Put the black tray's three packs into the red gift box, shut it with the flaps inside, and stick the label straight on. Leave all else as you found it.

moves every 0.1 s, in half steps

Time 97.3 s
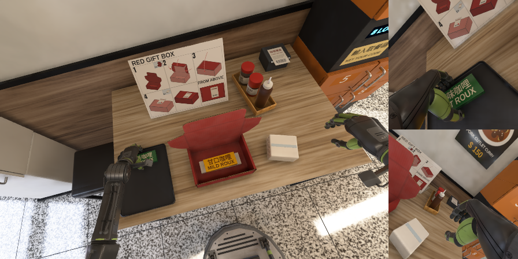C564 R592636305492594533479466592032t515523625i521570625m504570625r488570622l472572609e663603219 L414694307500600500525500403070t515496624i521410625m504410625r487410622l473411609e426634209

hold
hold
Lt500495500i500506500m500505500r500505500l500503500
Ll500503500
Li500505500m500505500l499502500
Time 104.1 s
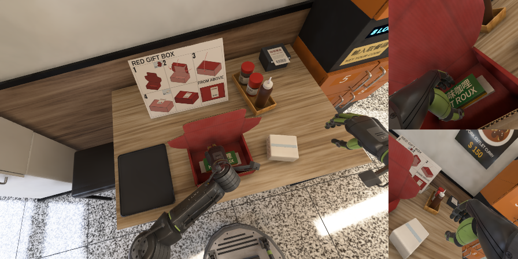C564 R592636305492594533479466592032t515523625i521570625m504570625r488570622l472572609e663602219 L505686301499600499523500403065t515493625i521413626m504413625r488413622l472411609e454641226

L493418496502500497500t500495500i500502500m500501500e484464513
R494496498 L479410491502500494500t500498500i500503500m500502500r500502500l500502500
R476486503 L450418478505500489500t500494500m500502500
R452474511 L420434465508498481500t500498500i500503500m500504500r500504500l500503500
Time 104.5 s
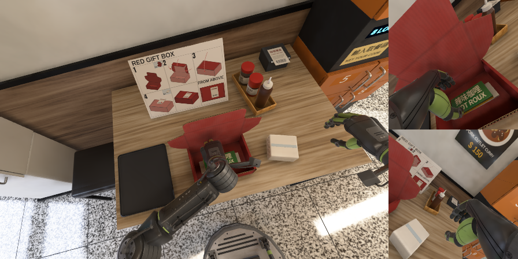C564 R592636305492594533479466592032t515523625i521570625m504570625r488570622l472572609e662602221 L503668300503600501523501403061t515490625i521415626m504414625r488413622l472413609e446635226

R428464517 L397448460509498475500t500495500m500502500l500502500
R413458521e451480580 L391458458509498472500t500498500i500504500m500504500r500504500l500504500e399494413
R408456523e440474583 L392462457509498472500t500495500m500502500e404488402
R408454523e432472580 L392462457511498473500t500498500i500504500m500504500r500504500l500503500
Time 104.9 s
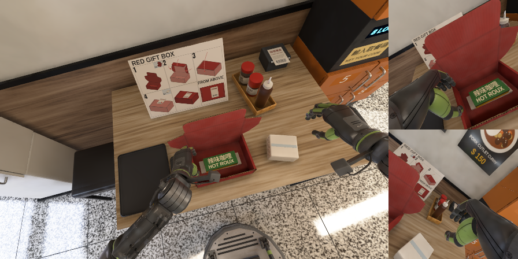C564 R573627310492594533479466592032t515523625i521570625m504570625r488570622l472572609e652599238 L479656291523597510526504403052t515486625i521419626m504419625r488418622l472417609e425633208

R408456523 L393462455511498473500t500495500m500502500l500502500
R408456523 L392464457509498472500t500498500i500504500m500505500r500504500l500504500
R408456523500500500500 L395464466510498471500t500496500m500501500r500504500
R408460523498500499500 L406466483512496467500t500490498i500506499m500503499r500505500l500505500
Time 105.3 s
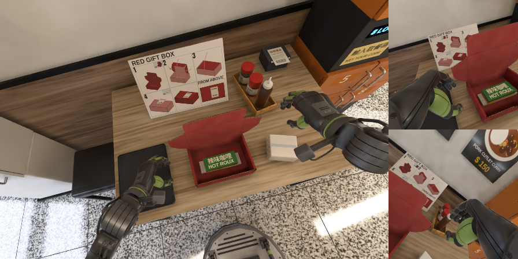C564 R553618315493594533479466592032t515523625i521570625m504570625r488570622l472572609e635593252 L457648282542589518528507404044t515482625i521423626m504423625r488423622l472421609e411629184

R409464521496498499500 L431472517514496464500t500499500i500502500m500501500
R408470518491496499500e408468540 L463480552517496461500t500494499i500505500m500504500r500504500l500504500
R408478518489496498500e406468533 L491488578516496462500t500501500i500502500m500504500
R411484515488496497500 L507494587513496466500t500499500i500503500m500505500r500503500l500503500
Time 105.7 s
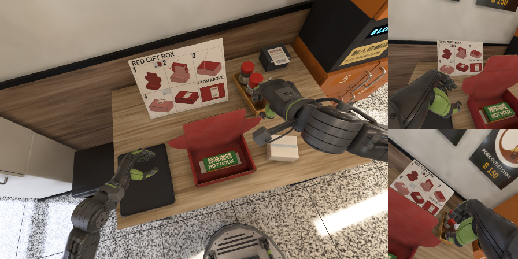C564 R535612319493596528477471593032t515523625i521570625m504570625r488570622l472572609e615587261 L447643290562573529533509406035t515476624i521428625m504425625r488427622l472425609e411630182

R411490510483494496500 L515498578512498472500m499500500
R411492508482494495500 L516496559510498478500t500493499i500505499m500501500
R412496506482494495500 L510496531506498487500t500498500i500502500m500501500
R417502505482494495500 Lt500491498i500505499m500504499
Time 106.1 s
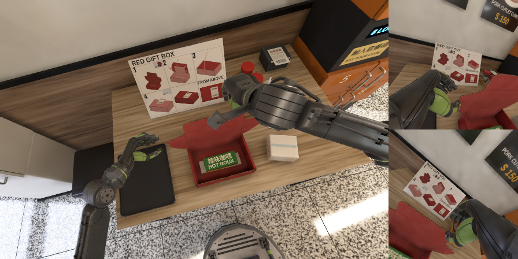C564 R512611322497599513472487595032t515523625i521570625m504570625r488570622l472572609e592584265 L450643306575557535536510407027t515473623i521432625m504428625r488429622l472428609e417637192

R436514498488496497500 L503496499500498500500t500504501i500498500m500502500
R458524494
R483518496 Li500497501
hold
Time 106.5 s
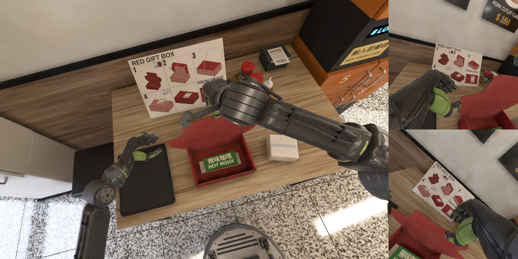C564 R502615321499600507470493595032t515523625i521570625m504570625r488570622l472572609e580585265 L449643306574557535536510407030t515476624i521430625m504430625r488429622l472428609e417637192

hold
hold
L502498497
hold
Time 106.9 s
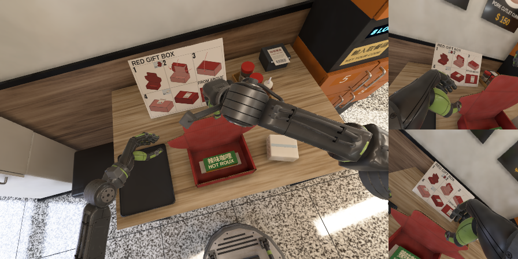C564 R502616321498600507470493595032t515523625i521570625m504570625r488570622l472572609e580585265 L450642306574557535536510407031t515476624i521430626m504430625r488429622l472428609e417637192

R504498498
hold
hold
hold
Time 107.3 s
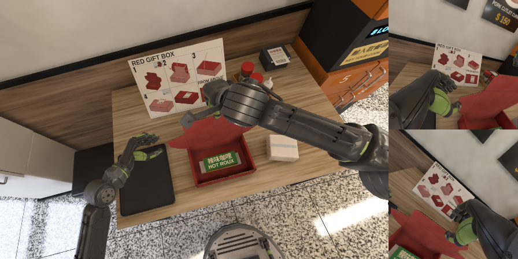C564 R502616321498600507470493595032t515523625i521570625m504570625r488570622l472572609e581585265 L450643306574557535537510407031t515476624i521430626m504430625r488429622l472428609e417637192

R504514498t500502500r500498500l500498500e503500499
R505530496t500508498i500496499m500498499r500497500l500497500e505512503
R506536494t500504500i500496500m500496500r500497500l500497500e506522506
R506536494t501510498i500495499m500497499r500496500l500496500e507518504
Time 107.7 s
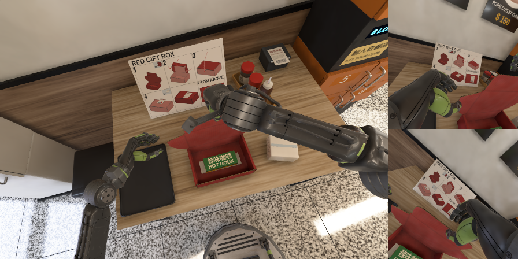C564 R502620321498600507470493595026t515528624i521568625m504569625r488568622l472570609e582587265 L450643306574557535536510407031t515476624i521430626m504430625r488429622l472428609e417637192

R505536496t500501501i500498501m500497501
R503534495t500508498i500495499m500498499
R505520496t502519493i500489497m500494498
R504506498t499497501i500499500m500499500
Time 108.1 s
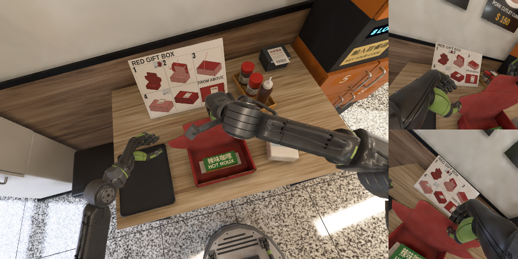C564 R503628320498600507470493595008t516539622i521561624m504564624r488565622l472567609e584590266 L450643306574557535536510407031t515476624i521430626m504430625r488429622l472428609e417637192

Ri500504501
Ri500506502m500498502r500495500l500495500
Rm500496501
Rm500495500r500495500l500495500
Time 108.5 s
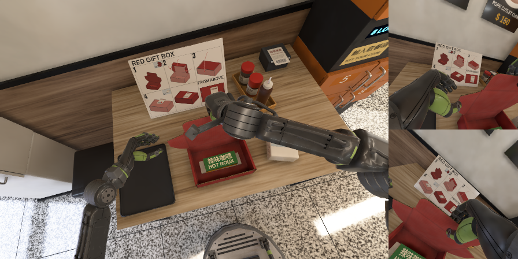C564 R503628320498600507470493595018t515530625i521565625m504561626r488561622l472563609e584591266 L450642306574557535536510407031t515476624i521430626m504430625r488429622l472428609e417637192

Rm500494500r500495500l500495500
Rm500494500r500495500l500495500
Rm500494500r500495500l500494500
Rm500494500r500495500l500494500
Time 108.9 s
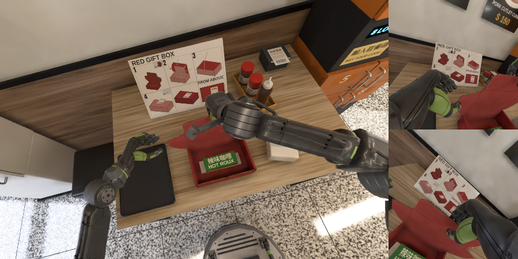C564 R503628320498600507470493595015t514530625i521565626m504554626r488555622l472557609e584591266 L450643306574557535536510407031t515476624i521430626m504430625r488429622l472428609e417637192

Rt502517495i500491498m500496498r500499500l500499500
Rt501507500i500495500m500498500r500497500l501498500
Ri500496500m500499500
Rt500495501i500497501m500499500
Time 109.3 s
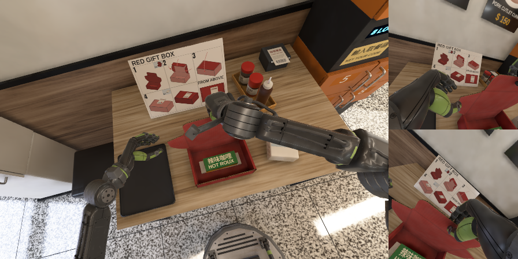C564 R503628320498600507470493595004t515536624i521560625m504552626r488552622l473553609e584591266 L450643306574557535536510407031t515476624i521430626m504430625r488429622l472428609e417637192

Ri500495500
Ri500495500
Ri500494500
Rt500506499i500496499m500498499
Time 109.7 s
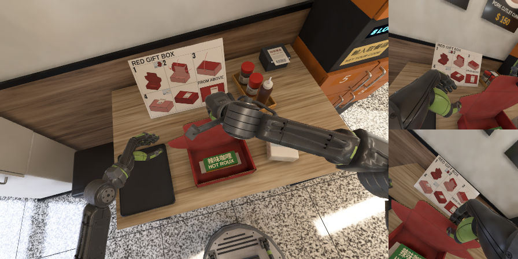C564 R503628320498600507470493595005t515533624i521555626m504551626r488551622l473553609e584591266 L450643306574557535536510407031t515476624i521430626m504430625r488429622l472428609e417637192

Rt502522493i499490496m500494497
Rt504535484i499484491m501490495
Rt505537479i498481489m501488493r500496500l500496500
Rt505536480i500480489m501486493r501492497
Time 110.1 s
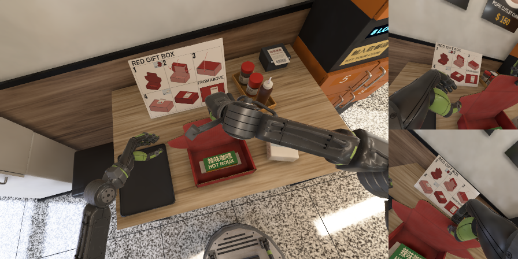C564 R503628320498600507470493595000t515539623i518551624m505551625r487551622l473552610e584591266 L450643306574557535536510407031t515476624i521430626m504430625r488429622l472428609e417637192

Rm500486492r501493496
Rm499485492r501492496l501497499
Rm500486492r501494497
R502500497503500502500
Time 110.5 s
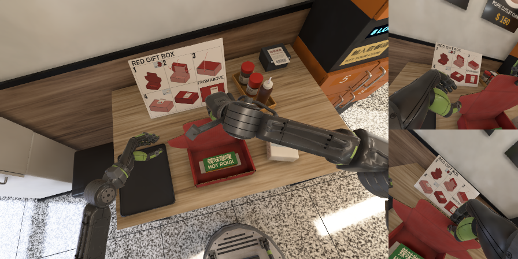C564 R503628320498600507470493595000t516539623i521551624m504550625r487549622l473549609e584591266 L450642306574557535536510407031t515476624i521430626m504430625r488429622l472428609e417637192

R503502492511502502500
R504504486521502504500
R507506483532502507500
R507508478539502510500
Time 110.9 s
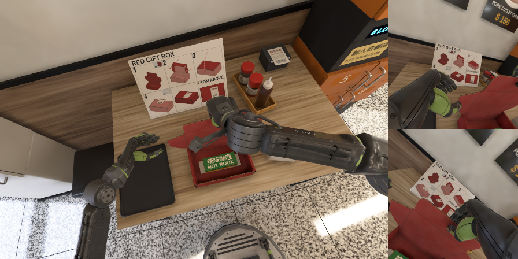C564 R503628318495597522470477593000t516539623i521551624m505550625r487549622l472549609e589592266 L450642306574557535536510407031t515476624i521430626m504430625r488429622l472428609e417637192

R509510475544502510500
R509514475544502510500
R508516477542502509500e513522502
R510520478539502510500
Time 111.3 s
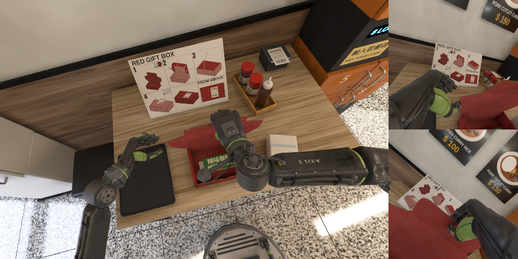C564 R504629314488585552473447580000t516539623i521551624m506550625r487549622l472551610e595595267 L450642305574557535536510407031t515476624i521430626m504430625r488429622l472428609e417637192

R509524479541502511500t503534481i498480490m500486492r502493497l502496498
R509526482538504511500
R508530484535504509500
R509532487533504508500e490540501
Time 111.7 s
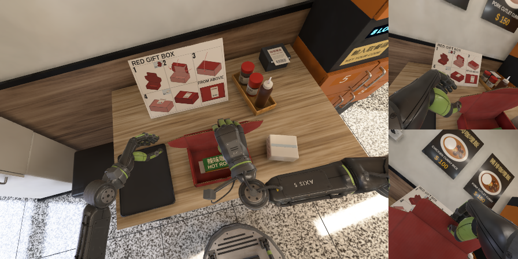C564 R504630310482568572477427564000t516540623i521552625m503550626r488550622l472552610e595603267 L450642305574557535536510407031t515476624i521430626m504430625r488429622l472428609e417637193

R509534487532502509500e486536500
R509534489532502509500
R508534491530502508500
R510530492530502508500
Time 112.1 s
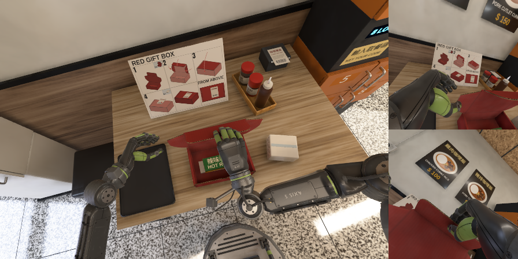C564 R505635307479544587482410541000t516540623i521552625m503550626r488549622l473549609e592610267 L450643306574557535536510407031t515476624i521430626m504430625r488429622l472428609e417637193

R509530494532502509500
R509530494529502510500r501493496l500499500
R508528496528502509500
R507524497526502508500e488550489
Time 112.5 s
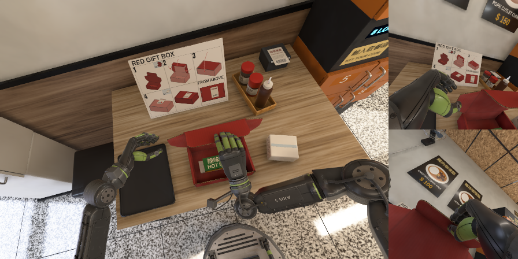C564 R505638306477521595488403519000t516539623i521551625m503550626r487549622l473549609e588618266 L450642306574557535536510407031t515476624i521430626m504430625r488429622l472428609e417637192

R508522498522502507500e494556487
R507520500516500506500e499548487
R507514500511500505500e497532491
Re496516495
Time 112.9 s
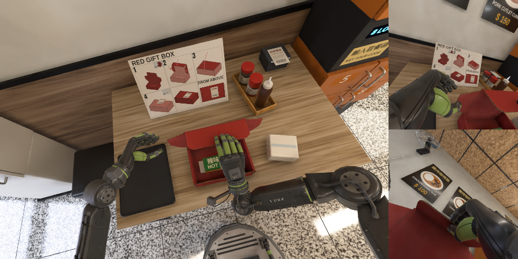C564 R505641305476507597491401505000t516539623i521551625m503550625r487549622l473548609e588627264 L450642306574557535536510407031t515476624i521430626m504430625r488429622l472428609e417637192

R506506502
hold
Rt502534481m502485491
R506502502t501527488i498485493m502488494r501495497
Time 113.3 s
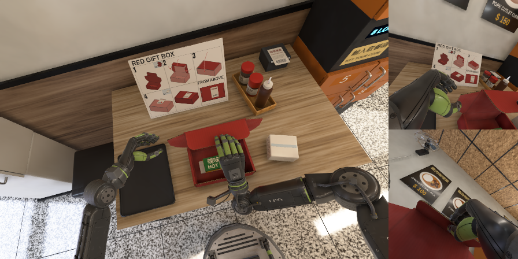C564 R505641305476507597492400505000t516539623i522551625m504550625r487549622l473548609e588627263 L450642306574557535536510407031t515476624i521430626m504430625r488429622l472428609e417637192

R505496503491502499500t500510497i499495498m500496498r500498499
R504486505483502496500t500499500i499501500m499501500r500501500l500501500
R504480505481500497500t500498499i500503500m499503500r500504500l500504500
R505478503479500496500t500500499i500501500m500501500r500501500l500501500
